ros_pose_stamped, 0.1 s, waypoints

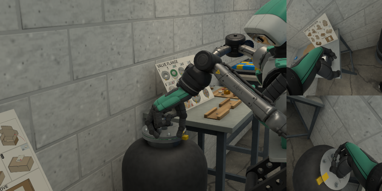R 472 -91 98, -1 0 -100, 94 34 -1, 5, tips 17 32 106, 18 60 108, 6 45 63, -10 43 56, -22 42 51. L 339 399 232, 0 -1 -100, -99 -17 1, 44, tips 15 -17 125, 24 -76 125, 6 -77 125, -10 -40 66, -22 -39 60. Base. Camera 100 1230 567, 34 -91 -26, -94 -34 -3
right_pose: {position: {x: 0.4717, y: -0.0911, z: 0.0975}, orientation: {x: -0.573, y: -0.820, z: 0.003, w: 0.001}}
right_gripper: {position: 0.0053}
right_thumb: {thumb_x: 0.0174, thumb_y: 0.0322, thumb_z: 0.1064}
right_index: {index_x: 0.0181, index_y: 0.0602, index_z: 0.1076}
right_middle: {middle_x: 0.0062, middle_y: 0.0448, middle_z: 0.0626}
right_ring: {ring_x: -0.0101, ring_y: 0.0434, ring_z: 0.0557}
right_little: {little_x: -0.0221, little_y: 0.0422, little_z: 0.0507}
left_pose: {position: {x: 0.3388, y: 0.3989, z: 0.2316}, orientation: {x: 0.765, y: -0.644, z: 0.001, w: 0.004}}
left_gripper: {position: 0.0442}
left_thumb: {thumb_x: 0.0151, thumb_y: -0.0172, thumb_z: 0.1245}
left_index: {index_x: 0.0238, index_y: -0.0761, index_z: 0.1254}
left_middle: {middle_x: 0.0064, middle_y: -0.0767, middle_z: 0.1254}
left_ring: {ring_x: -0.0096, ring_y: -0.0404, ring_z: 0.0664}
left_little: {little_x: -0.0217, little_y: -0.0395, little_z: 0.0596}
base: {forward: 0.0000, left: 0.0000, turn_left: 0.000}

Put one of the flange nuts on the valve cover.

right_pose: {position: {x: 0.4727, y: -0.0870, z: 0.0560}, orientation: {x: -0.573, y: -0.820, z: 0.003, w: 0.001}}
right_gripper: {position: 0.0000}
right_thumb: {thumb_x: 0.0164, thumb_y: 0.0362, thumb_z: 0.1044}
right_index: {index_x: 0.0192, index_y: 0.0543, index_z: 0.1046}
right_middle: {middle_x: 0.0063, middle_y: 0.0449, middle_z: 0.0626}
right_ring: {ring_x: -0.0102, ring_y: 0.0437, ring_z: 0.0556}
right_little: {little_x: -0.0217, little_y: 0.0422, little_z: 0.0506}
left_pose: {position: {x: 0.3391, y: 0.3985, z: 0.2307}, orientation: {x: 0.763, y: -0.647, z: 0.002, w: 0.004}}
left_gripper: {position: 0.0441}
left_thumb: {thumb_x: 0.0151, thumb_y: -0.0173, thumb_z: 0.1245}
left_ring: {ring_x: -0.0096, ring_y: -0.0404, ring_z: 0.0665}
left_little: {little_x: -0.0213, little_y: -0.0395, little_z: 0.0589}
base: {forward: 0.0000, left: 0.0001, turn_left: 0.000}
